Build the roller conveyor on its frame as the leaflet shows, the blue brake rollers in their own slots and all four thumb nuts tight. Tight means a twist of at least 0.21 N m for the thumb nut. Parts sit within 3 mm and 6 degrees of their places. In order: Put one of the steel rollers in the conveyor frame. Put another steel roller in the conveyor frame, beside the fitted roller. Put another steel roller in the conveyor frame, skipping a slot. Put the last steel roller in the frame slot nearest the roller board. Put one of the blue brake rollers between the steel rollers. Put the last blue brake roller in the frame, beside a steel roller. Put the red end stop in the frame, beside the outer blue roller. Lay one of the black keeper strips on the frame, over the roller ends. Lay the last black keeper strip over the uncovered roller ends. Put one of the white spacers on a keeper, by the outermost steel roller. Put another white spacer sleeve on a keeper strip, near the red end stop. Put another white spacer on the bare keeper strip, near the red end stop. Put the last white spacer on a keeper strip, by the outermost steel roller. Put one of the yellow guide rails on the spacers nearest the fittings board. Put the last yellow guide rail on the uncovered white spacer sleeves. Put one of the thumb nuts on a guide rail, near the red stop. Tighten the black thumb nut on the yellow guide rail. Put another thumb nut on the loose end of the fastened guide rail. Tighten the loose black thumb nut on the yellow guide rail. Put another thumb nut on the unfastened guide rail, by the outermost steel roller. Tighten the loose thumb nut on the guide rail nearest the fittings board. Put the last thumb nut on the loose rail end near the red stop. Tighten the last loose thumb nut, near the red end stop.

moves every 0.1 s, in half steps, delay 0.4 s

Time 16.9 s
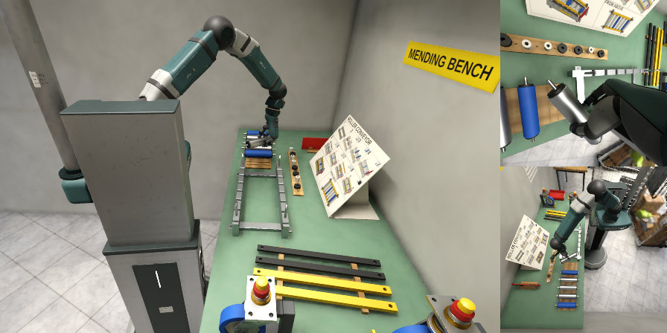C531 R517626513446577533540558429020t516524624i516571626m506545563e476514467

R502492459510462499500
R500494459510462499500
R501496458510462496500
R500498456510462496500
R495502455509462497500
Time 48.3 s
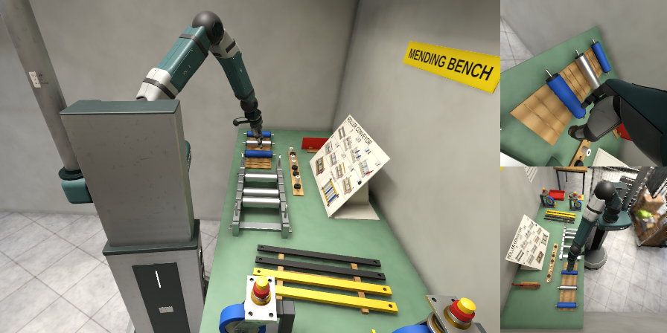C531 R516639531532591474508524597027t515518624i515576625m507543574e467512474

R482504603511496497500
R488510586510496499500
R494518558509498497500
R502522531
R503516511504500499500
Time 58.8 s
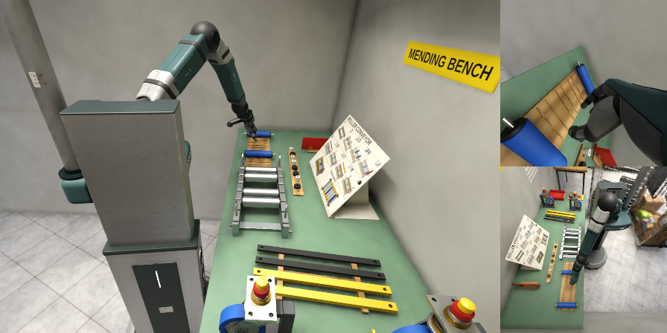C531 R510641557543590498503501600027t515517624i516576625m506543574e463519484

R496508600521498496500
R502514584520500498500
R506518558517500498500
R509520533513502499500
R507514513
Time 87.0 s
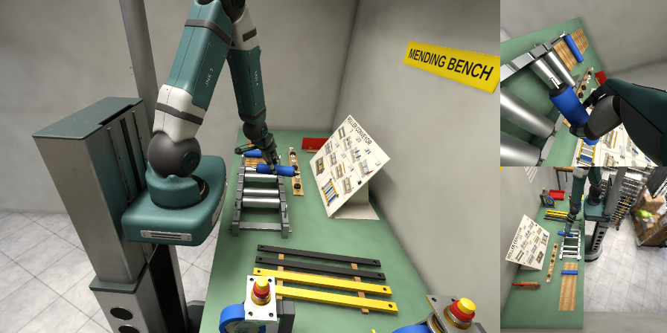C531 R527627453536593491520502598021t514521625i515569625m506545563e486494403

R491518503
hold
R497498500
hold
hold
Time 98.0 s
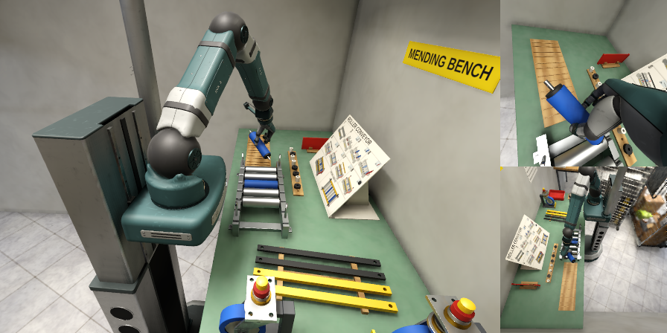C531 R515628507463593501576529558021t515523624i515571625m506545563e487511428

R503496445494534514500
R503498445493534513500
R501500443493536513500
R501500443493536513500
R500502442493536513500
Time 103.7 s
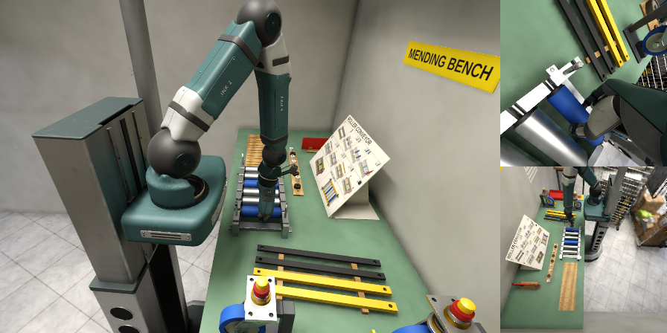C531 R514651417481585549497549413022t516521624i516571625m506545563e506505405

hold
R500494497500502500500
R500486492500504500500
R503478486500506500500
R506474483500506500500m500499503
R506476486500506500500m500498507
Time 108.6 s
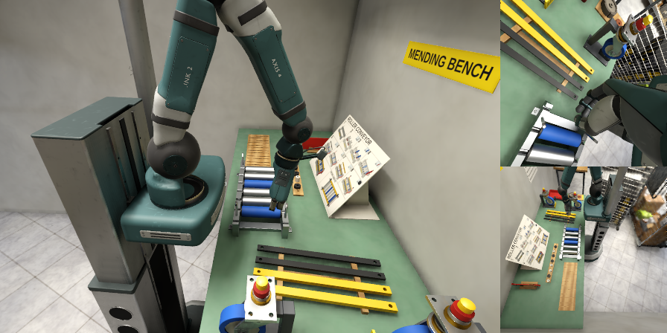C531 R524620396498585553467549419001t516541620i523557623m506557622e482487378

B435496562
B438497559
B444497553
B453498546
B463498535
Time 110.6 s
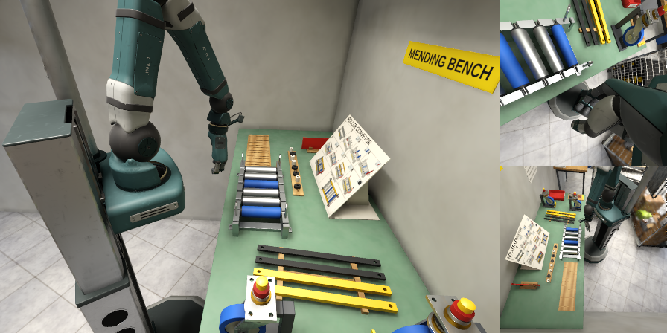C531 R472620444469585543518549415020t515529624i524564626m506564625e450487408

B530501527
B518501514
R500498497
hold
hold
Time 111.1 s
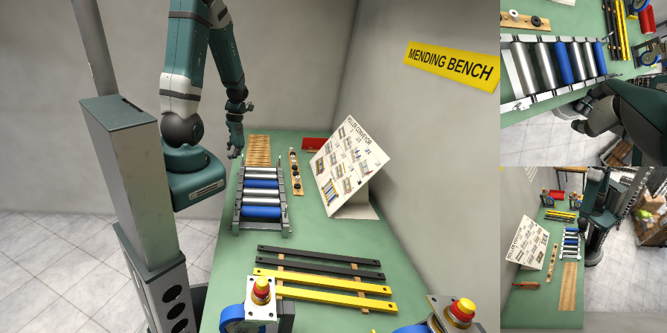C531 R483620471461585535535549420020t515529624i524564626m506564625e468487430

hold
hold
R512502510506492500500
R525504520510484502500
R540506531514476500500
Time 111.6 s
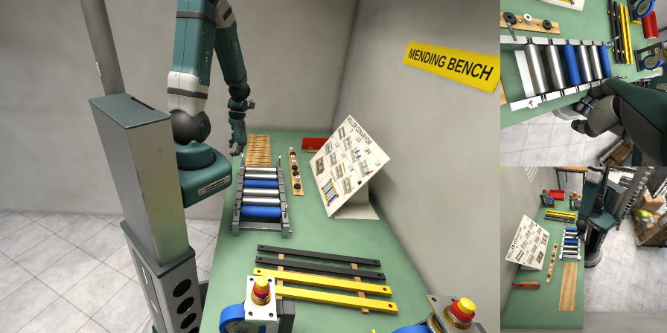C531 R485619477460585534538549421020t515529624i524564626m506564625e471487434

R547506538516470499500
R550506541517466498500
R550508541517466495500
R551508542516466493500
R553506541516466493500
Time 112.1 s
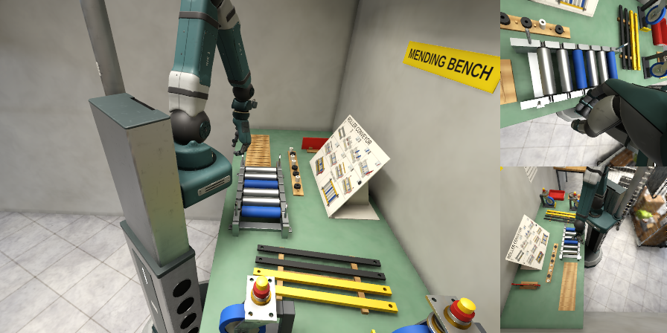C531 R488620479457583535543553427020t515529624i524564626m506564625e473488436

R553506541516466490500
R551506539514466489500
R551506539512466489500
R550506541512464489500
R550506541512464486500
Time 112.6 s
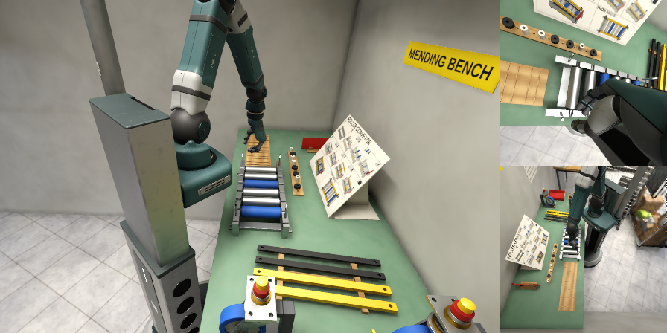C531 R501622490449580532563560451020t515529624i524564626m506564625e480491441

R549506539512466486500
R549504539509466486500
R549506539507466485500
R549506539509466483500
R547506538508466482500
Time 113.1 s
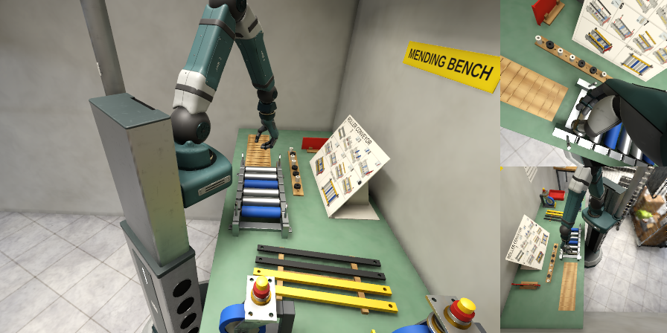C531 R516624502447582523581556484020t515529624i524564626m506564625e486495446

R547504538506466483500
R547506538505468482500
R546506539506468480500
R546506539506468480500
R546504539503468480500
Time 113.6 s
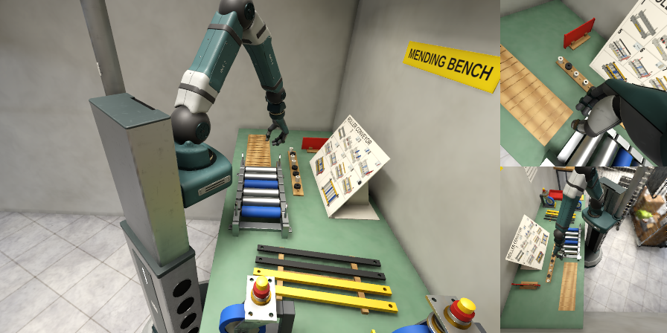C531 R528625512453587514588545515020t515529624i524564626m506564625e492500451

R546504539503468480500
R544506541503468477500
R543506539503468477500
R543506539502468476500
R543506539501470477500
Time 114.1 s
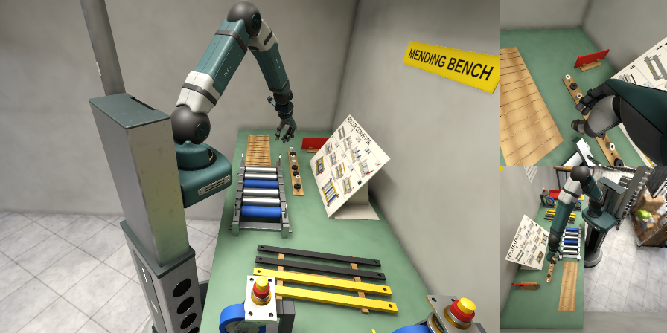C531 R541627522466594505586529542020t515529624i524564626m506564625e497506456

R543506539501470477500
R541506541499470476500
R540506539501470475500
R539506538501472475500
R540506539499472473500
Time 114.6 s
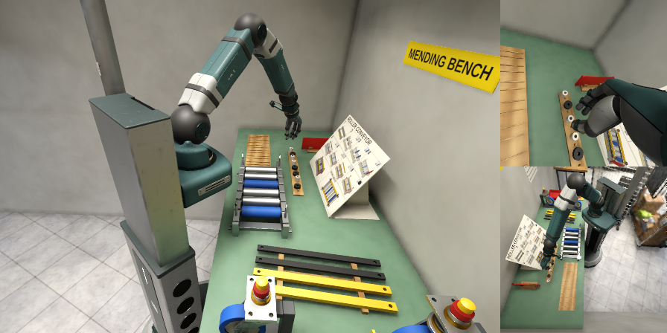C531 R553629532485599499574512566020t515529624i524564626m506564625e501513461

R540506539498472474500
R539506541496472473500
R537506539498472472500
R537508539498474472500
R537508539498474472500
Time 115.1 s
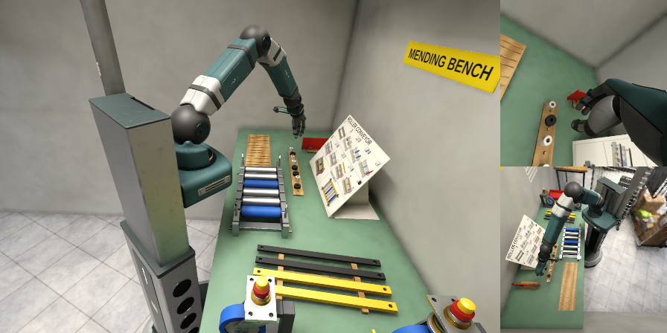C531 R564630542508600497555498583020t515529624i524564626m506564625e505521466

R536508538496474470500
R535510533495476469500
R533512529495476469500
R530514526495478469500
R529518522494478470500
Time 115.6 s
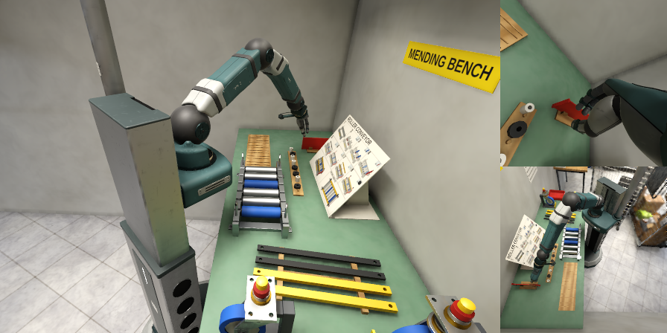C531 R574632552530595498534491593020t515529624i524564626m506564625e508530471

R526520516494480470500
R524520510495482472500
R518516508495486474500
R513514505495488480500
R508508503498492486500
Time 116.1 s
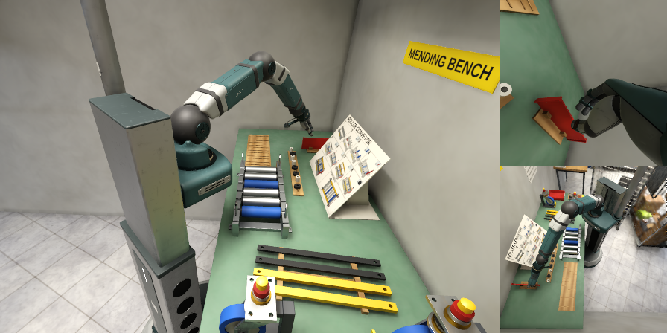C531 R585635561557582503509490599020t515529624i524564626m506564625e511540474

R506506500
hold
hold
hold
hold
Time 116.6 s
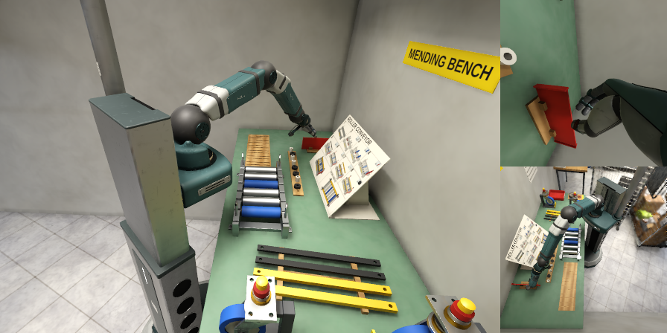C531 R589638563571569508495494600020t515529624i524564626m506564625e512547476

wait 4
R499500499
hold
hold
hold
R517516503500502503500
R535530505500506503500
R540538504500506503500
R532530502
R524522502500502500500
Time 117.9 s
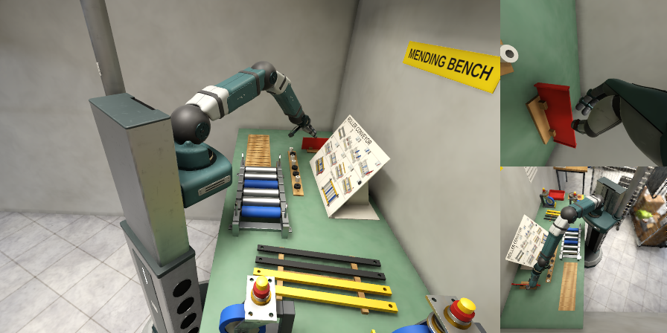C531 R590639563572569508495494600020t515529624i524564626m506564625e512547476

R518518502t500505500i500494500m500495500
R513514502500502500500
Rt500505500i500494500m500495500
Rt500504500i500494500m500495500
Rt500504500i500494500m500495500
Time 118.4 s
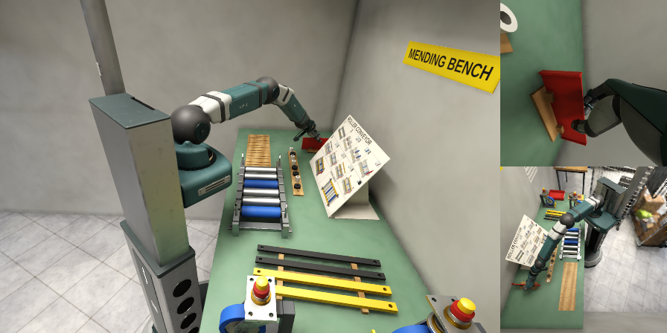C531 R598646564571570505498494600020t515529624i524564626m506564625e516560476

R500500500t500504500i499493499m500494499
Rt500504500m500494499
Rt500501500i499497499m500499500
Rt500506498i499496499m500499499
R501498499t501511496i498494498m500497498
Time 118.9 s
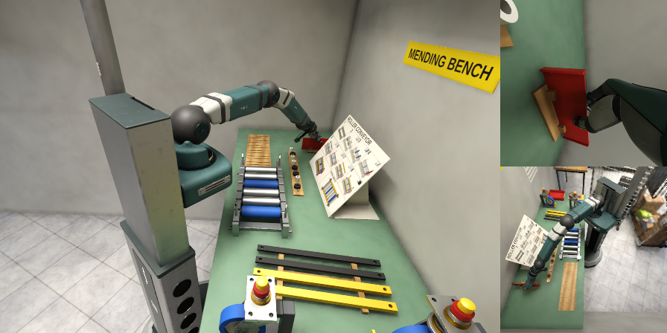C531 R599648564571570505499494600003t516537624i524554626m506556626e516563476

R501488499t501513495i498492497m500495497
R500474500
R499458499t501512496i498491497m499494497
R493448498i498492497
R475448494499496499500t501513496
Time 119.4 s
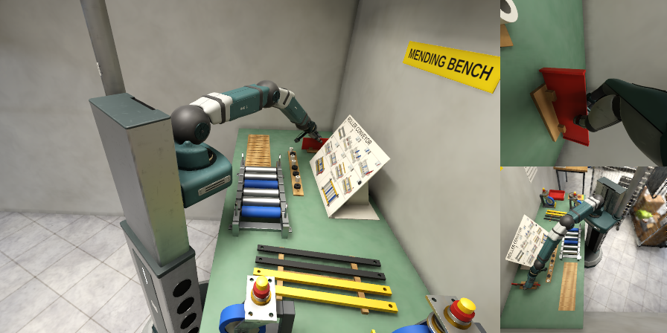C531 R599648564571570505499494600000t516539624i524553626m507554625e516563476

R449454487497494497500
R421466481497490497500
R403474476499490499500
R395480473499488499500
R392480473499488499500
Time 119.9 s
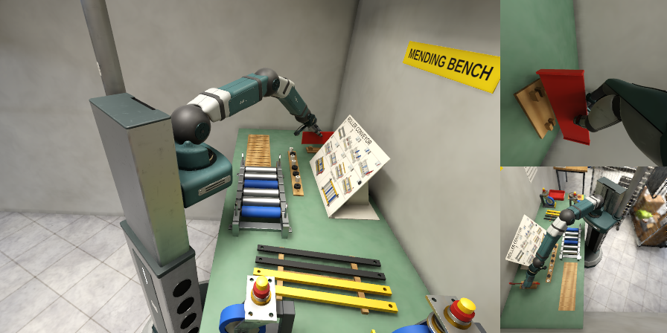C531 R596637563571570506497495600000t515538624i524552626m506553625e515552475

R392480473497488500500
R393478472497488500500
R393476472497486500500
R393476472500486500500
R392476473500486500500
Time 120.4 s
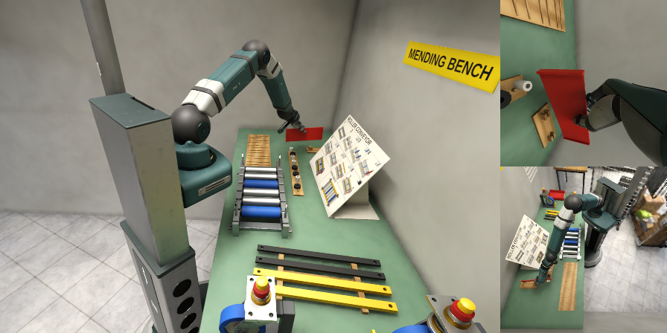C531 R573631557572568512488496599000t515538624i524552626m506553625e505530473

R392476473499486501500
R393474472499486501500
R392474470499484501500
R392476470500484500500
R393476472501484501500
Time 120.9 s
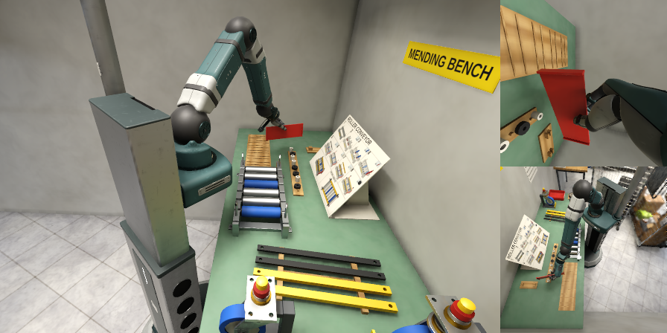C531 R546625550571568520477496597000t515538624i524552626m506553625e493515469

R393474472500484503500
R395474471500482503500
R393474469500482503500
R392476470500482503500
R392474470501480504500
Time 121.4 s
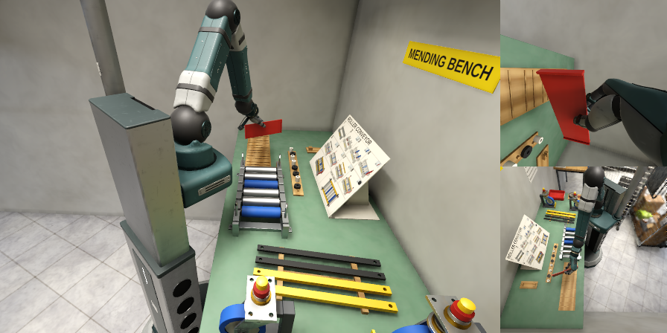C531 R518619543567568529464496593000t515538624i524552626m506553625e480503462

R395474471501480504500
R403476474500480503500
R416480478500482503500
R437486486500488503500
R456490489500492503500
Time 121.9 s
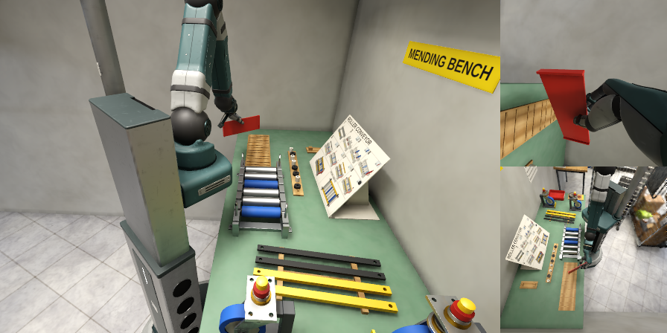C531 R488611534559570541448494585000t515538624i524552626m506553625e469495453

R476496495
hold
hold
R499498501500500500500
R499498499 B499500501
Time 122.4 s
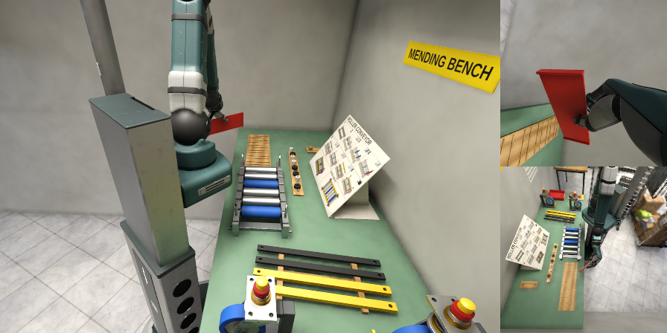C531 R472607529553571547438493578000t515538624i524552626m506553625e462490445

B495500506
B488500516
B479499531
R496498498 B469498549
B461497563
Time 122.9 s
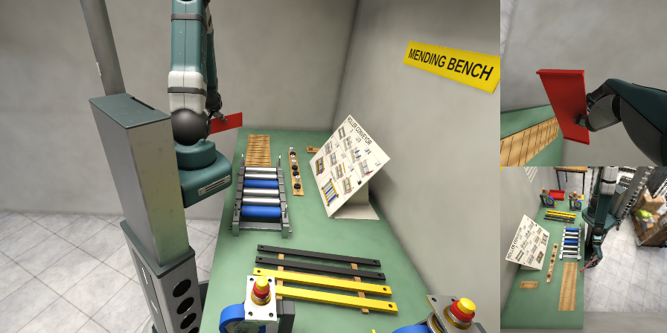C531 R471607529552571547438493578000t515538624i524552626m506553625e462490444

B454496572
R497498497 B448495579
B443494585
B439493588
B436493589
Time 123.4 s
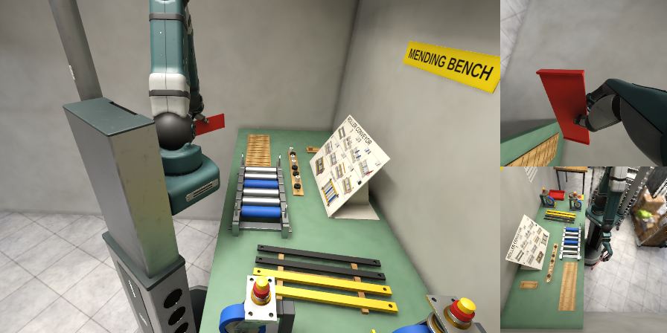C531 R446608521546571553430493571000t515538624i524552626m506553625e449490437

R501498499500500500500 B436492587
Rt502514495m500495498 B437492585
B438493580
B441494571
B446494566
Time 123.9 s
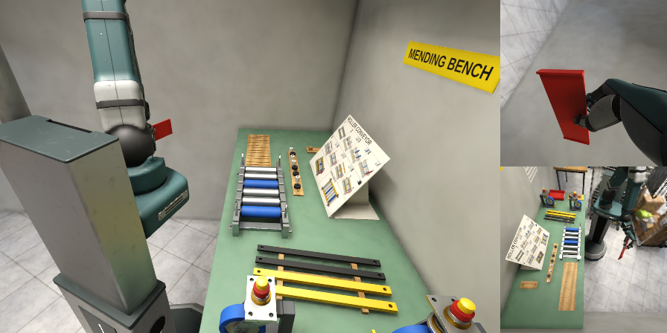C531 R393608491529571564412493547000t515538624i524552626m506553625e421490413

B453495559
R501500501 B460496548
B468497536
R503500503 B476497526
Ri498493498m499493497 B485497515
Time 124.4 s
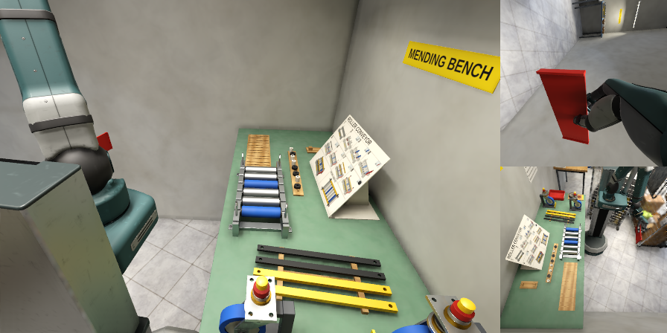C531 R351607448510571570402493521000t515539624i524552626m507554625e400490380

R503500503
B500498496
B501498491
B500498487
B499498480
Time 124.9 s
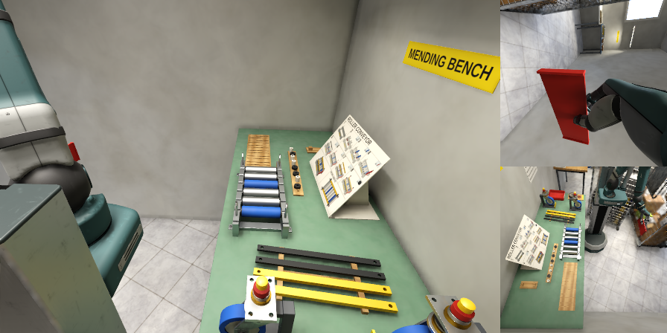C531 R338607427502571571401493510000t515539624i524552626m507554625e393490361

B499498472
R503500503500500500500 B499498465
B499498458
B499498452
B499498447
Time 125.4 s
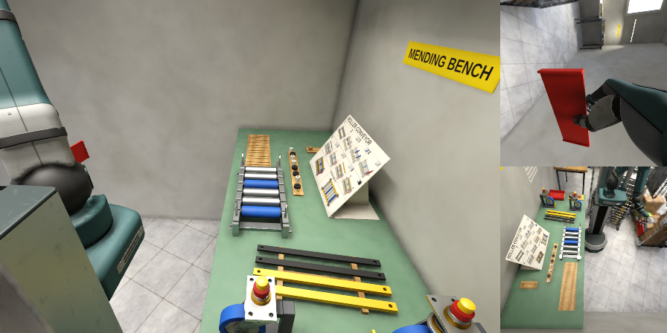C531 R344607430506571570401493515000t516539624i524552626m507553625e395490362

R501498501 B499498442
B498498438
B498498432
B498498427
B498498423
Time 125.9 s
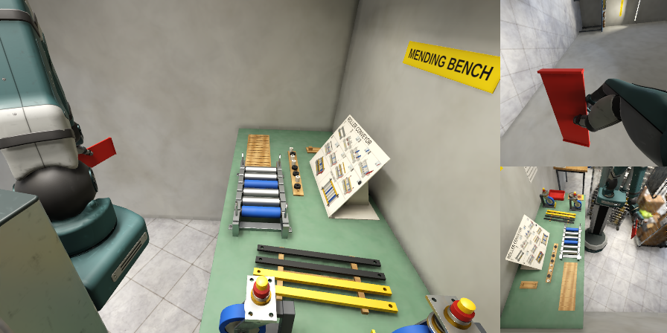C531 R363607441518571568405493531000t516539624i524552626m507553625e401490365

R503500500 B498498421
B498498418
B498498415
B497498413
B497498411
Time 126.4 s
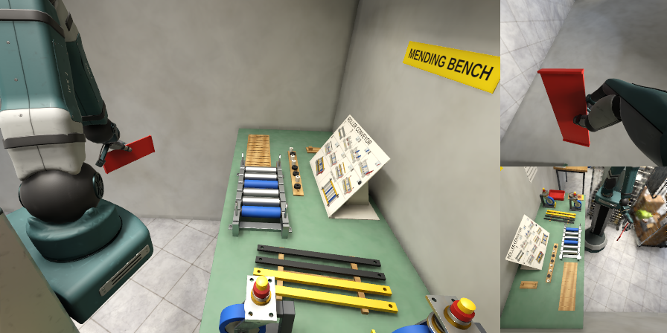C531 R395607450534571562416493554000t516539624i524552626m507553625e412490366

B497498409
B498498408
B498498409
B498497410
B497497412
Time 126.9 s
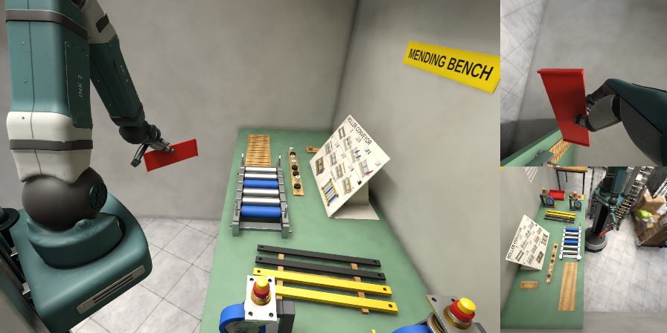C531 R434607449552571548437493577000t516539624i524552626m507553625e425490364

B497497413
B496497415
B496497417
B496497420
B496497422
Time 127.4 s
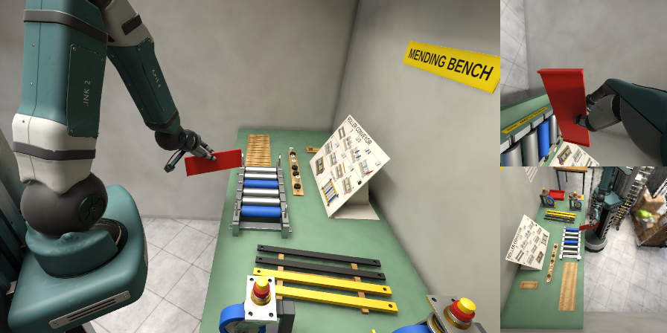C531 R470607438563571531462493592000t516539624i524552626m507553625e438490359

B496497427
B496497431
B496496436
B496496440
R500498500 B497496446
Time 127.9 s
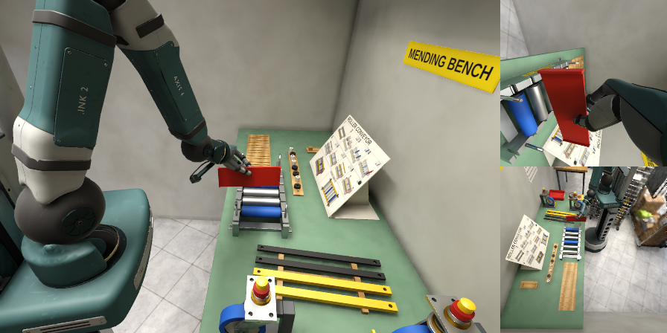C531 R501607416570571512490493599000t516539624i524552626m507553625e448490350

B497496451
B498496458
B498496463
B498496470
R500500500 B498496477
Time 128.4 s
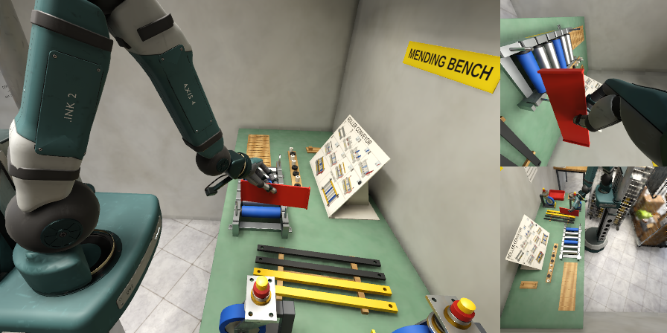C531 R520607394570571496513493599000t516539624i524552626m507553625e453490341

B499496483
R499498501 B500496489
hold
hold
hold
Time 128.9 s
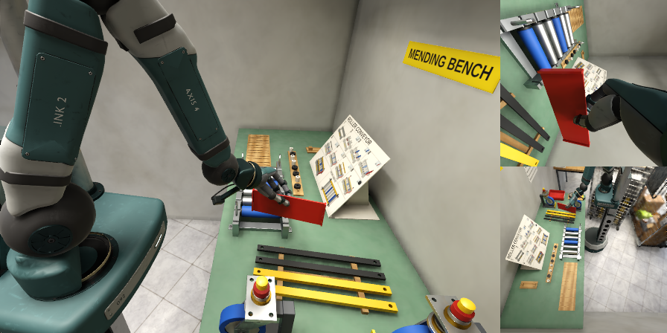C531 R527607381569571487525493597000t516539624i524552626m507553625e454490336

hold
hold
R487514515497494500500 B500500500
R471532533496488501500
R456548550494482503500
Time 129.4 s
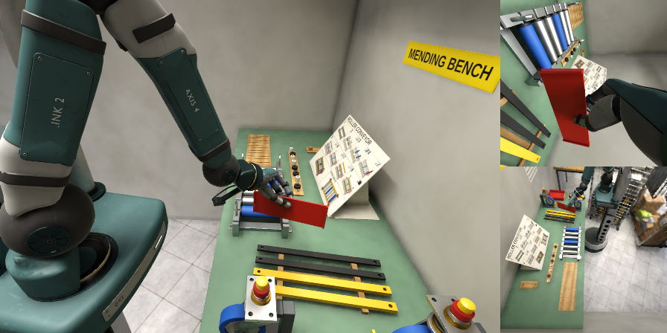C531 R528607379569571486527493596000t516539624i524552626m507553625e454490336

R448556561493478501500
R447558572494474500500
R451554579496474501500
R459552575497478500500
R469548563500484500500
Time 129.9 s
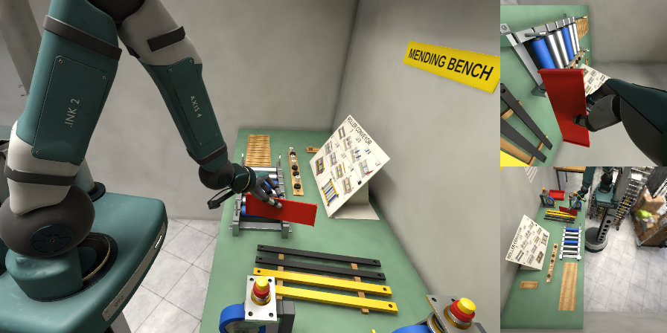C531 R523613384569571489519496598000t516539624i524552626m507553625e457492341

R479540539501490499500
R488532520
R493518507
R497506503
hold
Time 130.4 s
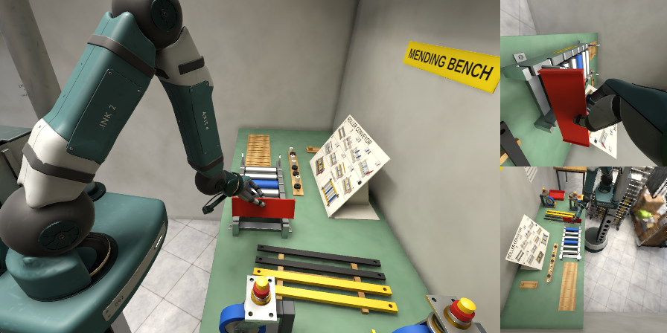C531 R512628403571571501499500600000t516539624i524552626m507553625e463502356

R499498501500500500500
hold
hold
hold
B504500500
B514500500
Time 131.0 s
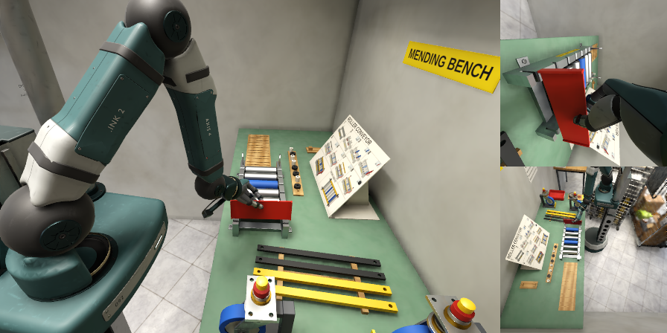C531 R511632405571571502497499600000t516539624i524552626m507553625e465506361

B524500501
B525500505
B515500507
hold
hold
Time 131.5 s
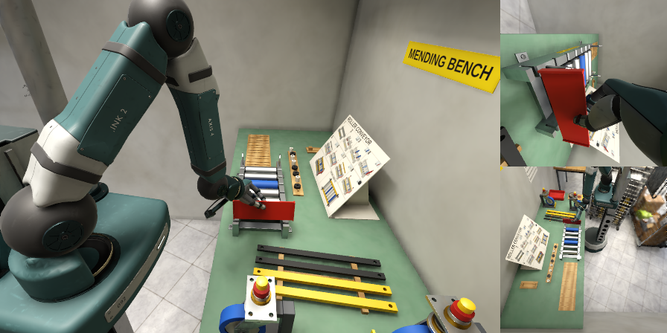C531 R515631404571570502499499600000t516539624i524552626m507553625e468506360

hold
hold
hold
hold
R499498499
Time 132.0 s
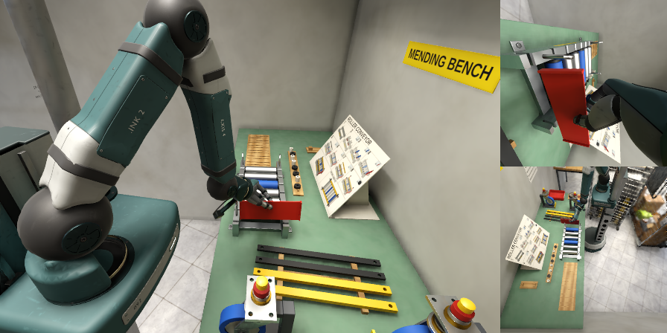C531 R519632404571570503497499600000t516539624i524552626m507553625e473506359

hold
hold
hold
R489494494501502501500
R478490488506502503500
